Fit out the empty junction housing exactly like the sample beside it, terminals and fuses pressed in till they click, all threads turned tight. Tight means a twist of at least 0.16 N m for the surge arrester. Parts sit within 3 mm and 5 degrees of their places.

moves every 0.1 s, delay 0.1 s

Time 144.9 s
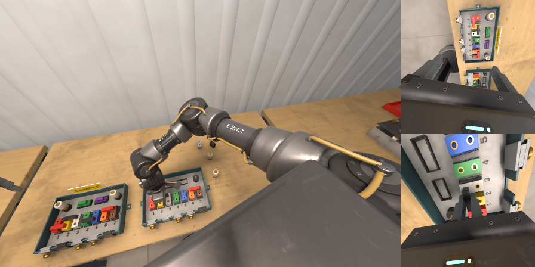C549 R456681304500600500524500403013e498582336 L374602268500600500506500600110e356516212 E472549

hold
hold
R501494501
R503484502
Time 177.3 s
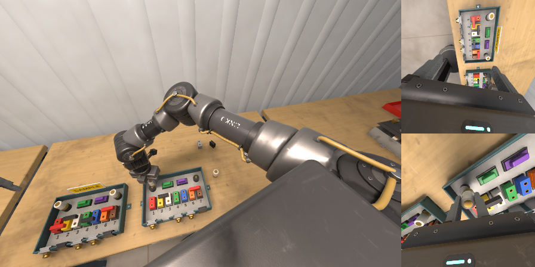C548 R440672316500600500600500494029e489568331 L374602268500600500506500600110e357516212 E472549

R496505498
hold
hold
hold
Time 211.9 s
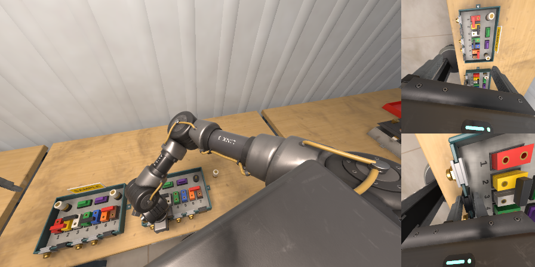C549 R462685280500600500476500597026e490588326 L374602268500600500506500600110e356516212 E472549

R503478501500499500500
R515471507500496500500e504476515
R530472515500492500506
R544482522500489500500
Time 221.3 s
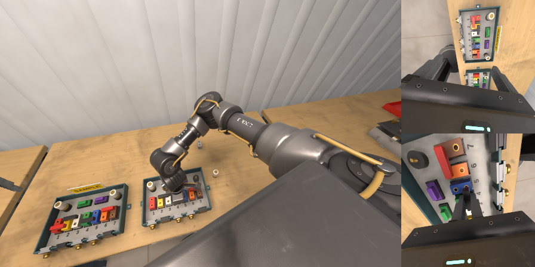C549 R476679302500600500524500403013e511583344 L374602268500600500506500600110e356516212 E472549

R500509500
R500506500
hold
R501503500
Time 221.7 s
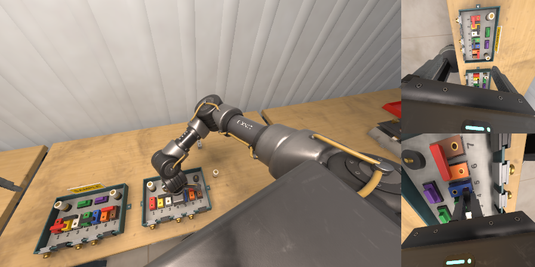C549 R476681302500600500524500403013e511584344 L374602268500600500506500600110e356516212 E472549

hold
hold
R501503500500500500510
hold
hold
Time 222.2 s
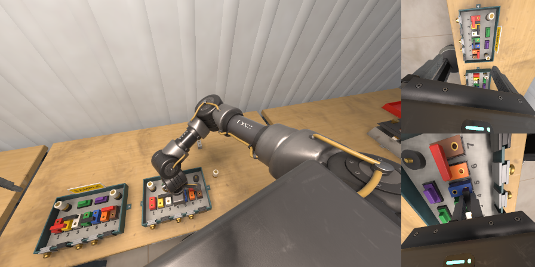C548 R476681302500600500524500403015e511584344 L374602268500600500506500600110e356516212 E472549

hold
hold
hold
R501495500500499500500
R502486501
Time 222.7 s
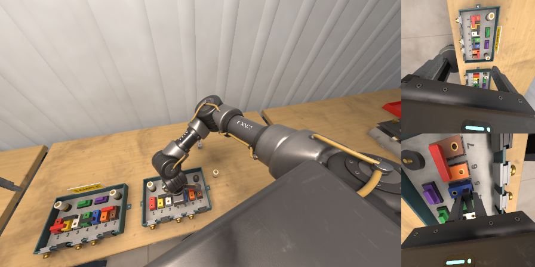C549 R477682302500600500524500403023e511585344 L374602268500600500506500600110e356516212 E472549

R509479507500496500500
R522479517500491500500
R535485526500487500525
R543493532500484500500
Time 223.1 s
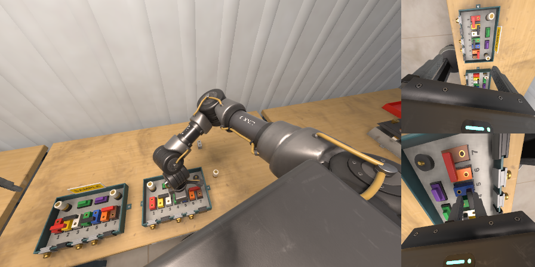C548 R482675306500600500532501405023e519578350 L374602268500600500506500600110e356516212 E472549

R547498534500483500500
R546500535500482500500
R546500534500482499500e556488514
R546500534500482499500e558487511
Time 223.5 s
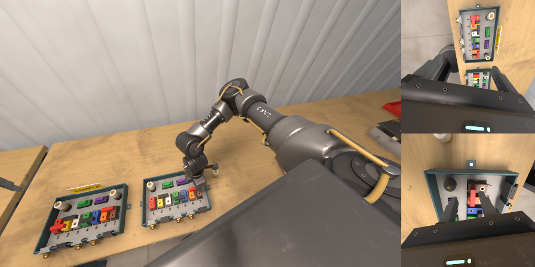C549 R499674320499600500553501415048e540574357 L374602268500600500506500600110e356516212 E472549

R545501533500483500500e557488506
R543503531500483500500e557491503
R534507526500486500500
R522512517500491500500
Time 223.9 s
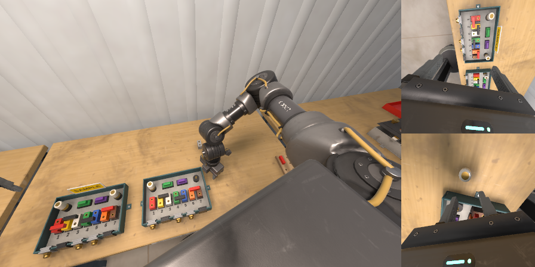C549 R517674333500600500571500429048e562570359 L374602268500600500506500600110e356516212 E472549

R510512508500496500500
R504508503
R501504501
hold
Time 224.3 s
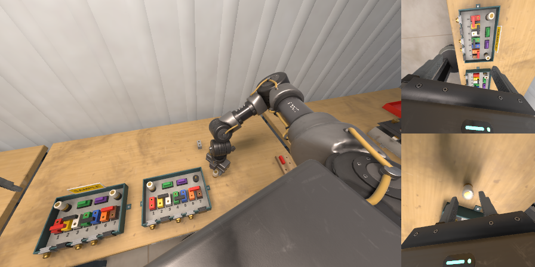C549 R521678336500600500575500434048e565572359 L374602268500600500506500600110e356516212 E472549

hold
hold
R500500500
R499501500
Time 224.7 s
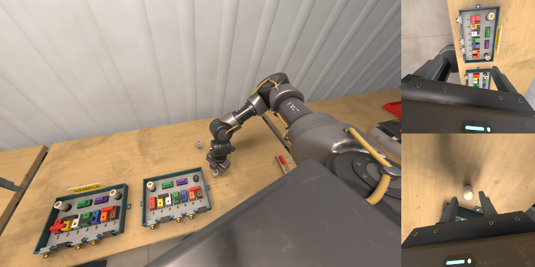C549 R521678336500600500575500434048e565572359 L374602268500600500506500600110e356516212 E472549

R500508500
R500515500500499500500
R501520500
R501519500
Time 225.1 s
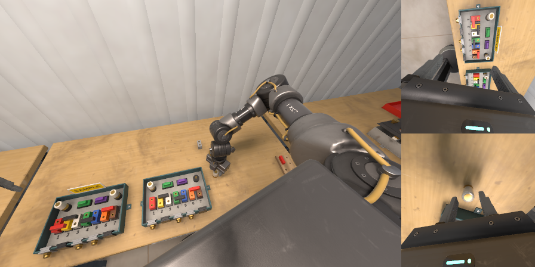C549 R521682336500600500575500434048e565576358 L374602268500600500506500600110e356516212 E472549

R501513501
hold
hold
R500499499500500500460
